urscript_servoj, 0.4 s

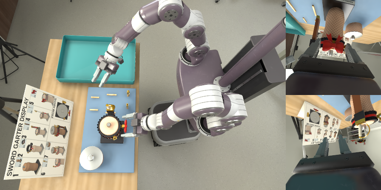R joints 4 26 10 109 -81 -39 45, 566 -83 1082, 58 58 -57, -71 70 0, 34. L joints -6 11 28 131 -5 -38 1, 466 135 1007, 74 -13 -66, 18 98 1, 80. Torso joints 733. Base. Camera 464 315 1942, -11 -33 -94, -99 16 6
servoj([0.0643, 0.4482, 0.1685, 1.8953, -1.4105, -0.6752, 0.7804]) # right
rq_move(162) # right
servoj([-0.1026, 0.1891, 0.4873, 2.2822, -0.0860, -0.6714, 0.0121]) # left
rq_move(39) # left
set_torso([0.733])
set_base([0.000, 0.000, 0.0000])

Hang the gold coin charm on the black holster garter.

servoj([0.0645, 0.4458, 0.1696, 1.8978, -1.4082, -0.6757, 0.7773]) # right
servoj([-0.1103, 0.1237, 0.4730, 2.3370, -0.0788, -0.6467, 0.0125]) # left
